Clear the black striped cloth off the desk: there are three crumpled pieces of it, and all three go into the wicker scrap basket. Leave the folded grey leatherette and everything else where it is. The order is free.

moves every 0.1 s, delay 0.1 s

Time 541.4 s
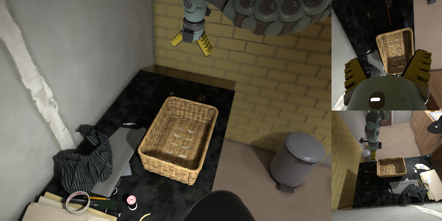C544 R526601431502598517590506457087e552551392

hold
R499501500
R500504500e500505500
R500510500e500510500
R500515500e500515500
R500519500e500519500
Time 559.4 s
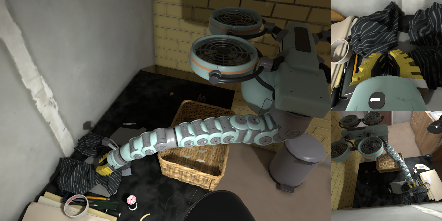C544 R439695369420560495503513599001e521653377

hold
hold
hold
hold
R506491507500501494500e500495509
R511483513500502489500e500486514
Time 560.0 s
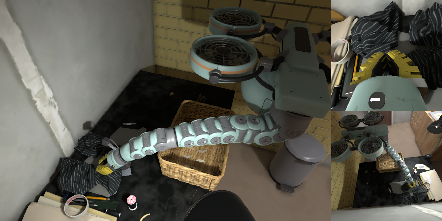C544 R439695369420560494503513599000e521653378

R514477519500503486500
R513480517500503487500
R509486511500502491500
hold
hold
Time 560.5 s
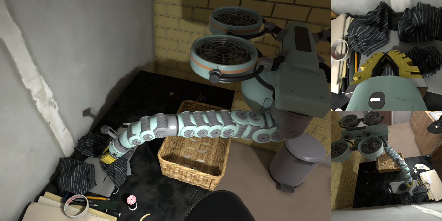C544 R444686376432574497510512599000e521644381

hold
hold
hold
hold
hold
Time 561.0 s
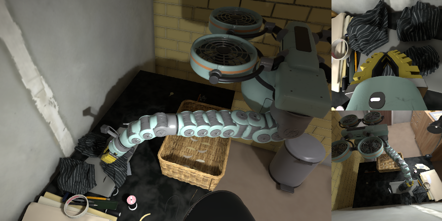C544 R445686376433574497510512599000e521644381

hold
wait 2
R504506503503497497540e500507502
R508510506506495495540e501509504
R507510505505496495540
R503504502502499498540
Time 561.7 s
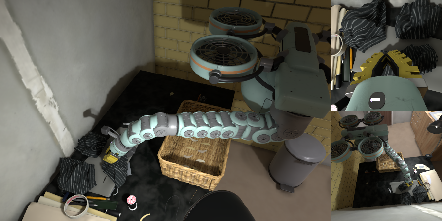C544 R447689378437577498506507600000e521646382

R501499499500500500540
R500500500500500500540
R501501500500500500540
R500500500500500500540
R500500500500500500538
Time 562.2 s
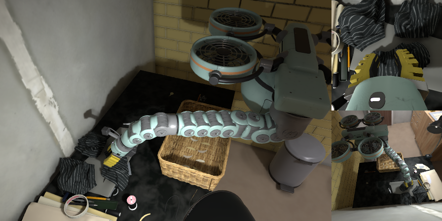C544 R447689377437577499506506600044e521645382

hold
hold
hold
hold
hold
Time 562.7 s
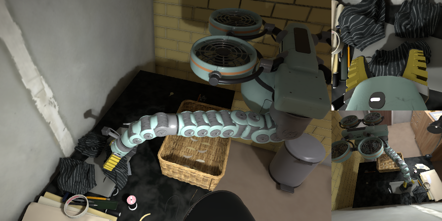C544 R447689377437578498506506600075e521645382

hold
R500502500
R500505500
R500507500
R500507500
R500506500
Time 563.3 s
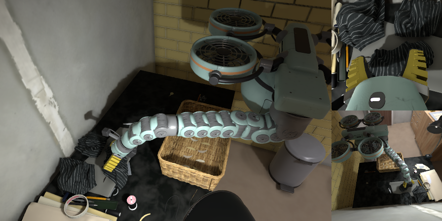C544 R447691377437578499506506600075e521646382

R500506500
R500506501
R500507501
R500507500
R500507500
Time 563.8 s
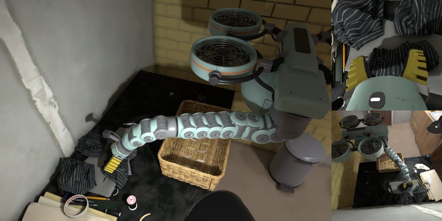C544 R447694377437578499506506600075e521648382

R500506500
R500506500
R500506500
R500507500
R500507500
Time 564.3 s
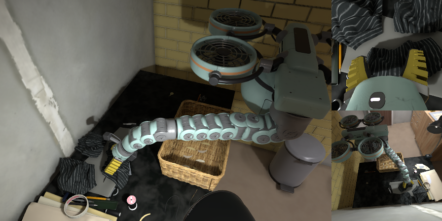C544 R447697378437578499506507600075e521651382

R500506500
R500505500
R500504500
hold
R500501501
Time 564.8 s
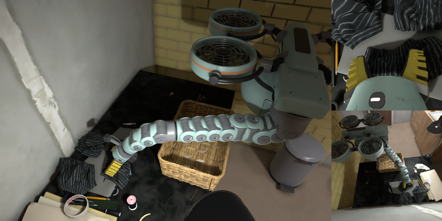C544 R447699377437578499506506600075e521652381

hold
R500501501500500500491
hold
hold
hold
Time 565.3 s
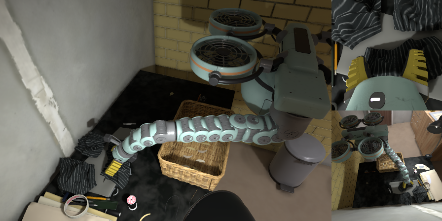C544 R447699378437578499506506600072e521652381

hold
hold
R501502498499500500490
hold
R501502499
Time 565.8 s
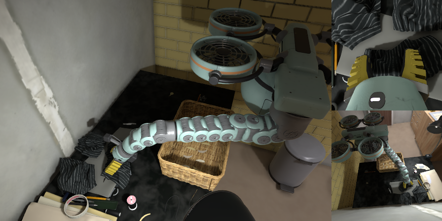C544 R447699378437577499506506600062e521652381

hold
R501502499499499499490
R501502499499499499490
R501502498499500500490
R501502499
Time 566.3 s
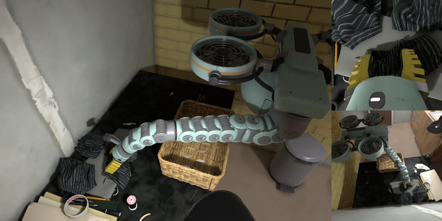C544 R447699378437578499505506600051e521652381

R501502499499500500490
hold
hold
R501502499
R501502499499500499490
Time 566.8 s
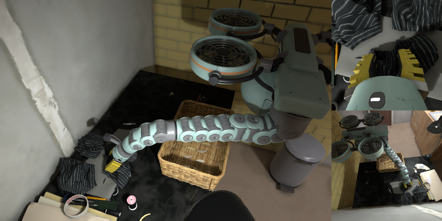C544 R447699378437577499505506600044e521652382

hold
hold
R501501499500500500500
R501501499500500500490
R501502499500500500490
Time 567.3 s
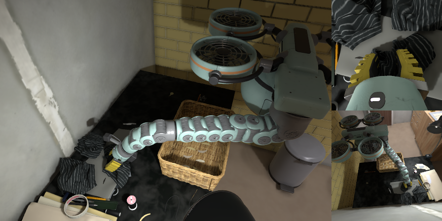C544 R447698378437578499506506600032e521652381

R501502499499500500490
R501501499499500500495
R501501499499500500490
hold
hold
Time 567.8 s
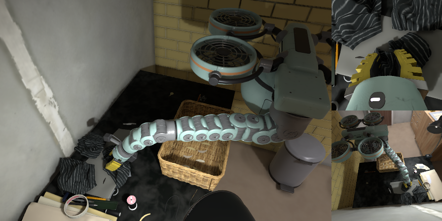C544 R447699378437578498506507600027e521651382

hold
hold
hold
R500501499500500500491
hold
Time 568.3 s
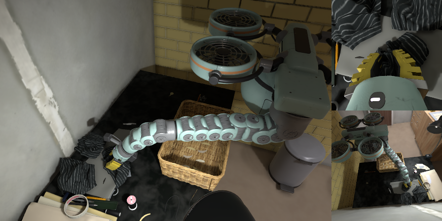C544 R447699378437578499506507600015e521651382

hold
hold
R501501499500499500494
R501501499500499500494
R500501500499500500495
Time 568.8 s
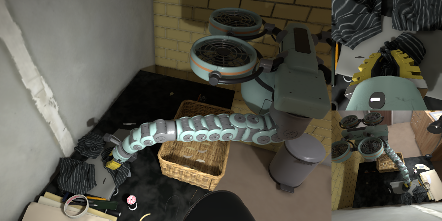C544 R447699378437578498505506600008e521651382

hold
hold
hold
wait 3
R501502500
hold
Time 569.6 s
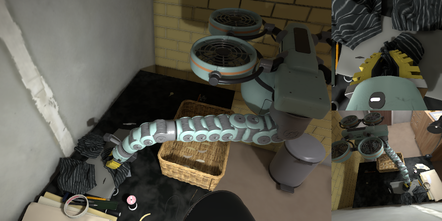C544 R447699378437577498505507600003e521652382

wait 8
R501501499
hold
hold
R500502500
hold
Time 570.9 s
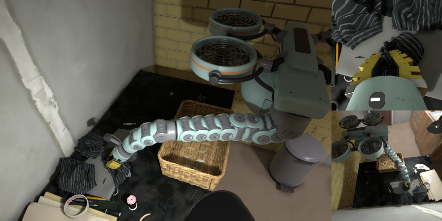C544 R447699378437577498506507600003e521652382

hold
R501501500
hold
hold
hold
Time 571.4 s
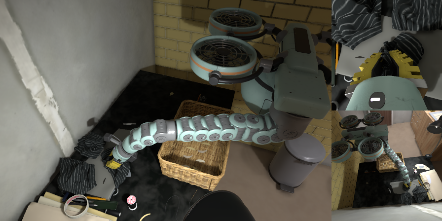C544 R447699378437577498505507600003e521652382

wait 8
R500502500
hold
hold
R501501500
hold
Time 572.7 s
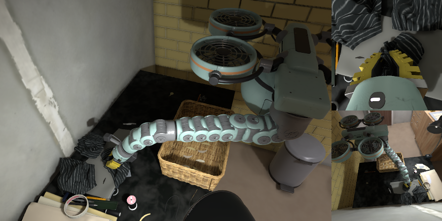C544 R447699378437578498505507600003e521652382

hold
hold
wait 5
R500502500
hold
hold
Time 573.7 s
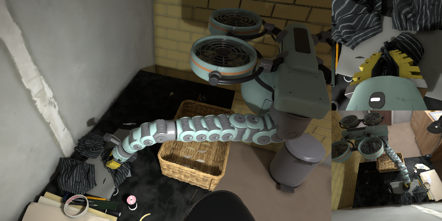C544 R447699378437577498506507600003e521652382

R501501500
hold
hold
hold
R500500500
R500497500e500495498
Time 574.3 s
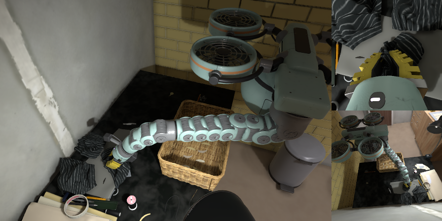C544 R447699378437578498505507600003e521652382

R501491500e500490498
R500485499e501485499
R500480500e500481500
R500477500e500477500
R500470501e500471500
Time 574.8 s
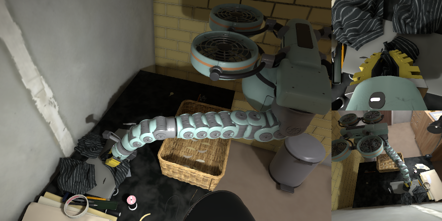C544 R447692378437578498506507600003e521644382

R500470499e500471500
R500471500e500472500
R500475501e500475500
R500475501e500475500
R500475500e500476500
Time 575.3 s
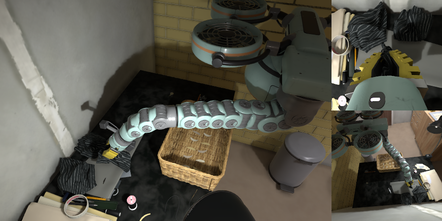C544 R447678378437578498506507600003e521630382

R500475499e500475500
R501477500e500476500
R501476500e500476500
R500475501e500476500
R500476500e500476499
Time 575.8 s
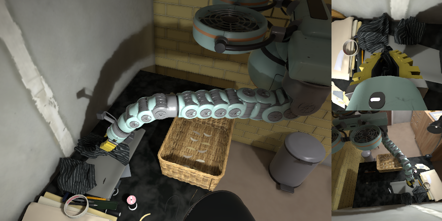C544 R447665377437578498506507600003e521618382

R500475500e500475499
R500476500e500475499
R500475500e500475499
R500476500e500475499
R500474500e500475500
